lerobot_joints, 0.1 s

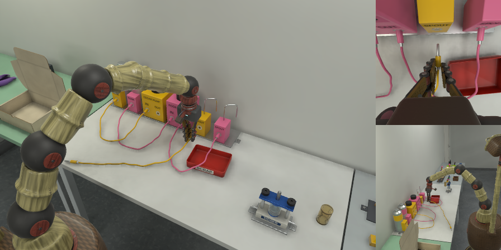R joints 16 26 15 78 2 55 -19, 692 -185 68, 9 1 -100, 1 -100 -1, 12. Torso joints 48. Base. Camera -202 -669 954, 68 38 -63, 48 -88 0
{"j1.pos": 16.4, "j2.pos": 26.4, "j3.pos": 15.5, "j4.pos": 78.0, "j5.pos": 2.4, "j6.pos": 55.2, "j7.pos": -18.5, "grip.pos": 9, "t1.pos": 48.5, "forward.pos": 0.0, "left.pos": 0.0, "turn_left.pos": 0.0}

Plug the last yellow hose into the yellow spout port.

{"j1.pos": 16.2, "j2.pos": 26.7, "j3.pos": 15.5, "j4.pos": 77.7, "j5.pos": 2.2, "j6.pos": 54.9, "j7.pos": -18.1, "grip.pos": 0, "t1.pos": 48.5, "forward.pos": 0.0, "left.pos": 0.0, "turn_left.pos": 0.0}
